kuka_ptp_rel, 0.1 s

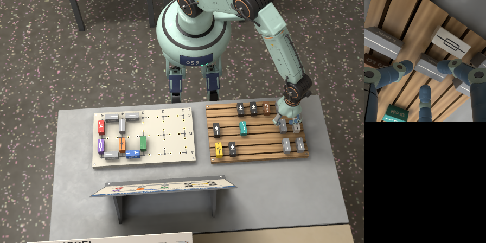R joints -38 38 97 -8 39 43, 397 324 856, -1 0 -100, 100 1 -1, 39, tips 0 -28 147, 24 14 146, -24 14 146. Torso joints 270. Base. Camera 1230 -128 2478, -46 2 -89, 7 100 -1

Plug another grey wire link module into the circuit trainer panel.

PTP_REL {A1 0.01, A2 0.29, A3 -0.03, A4 -0.06, A5 -0.24, A6 0.29}
GRIP(39.5)
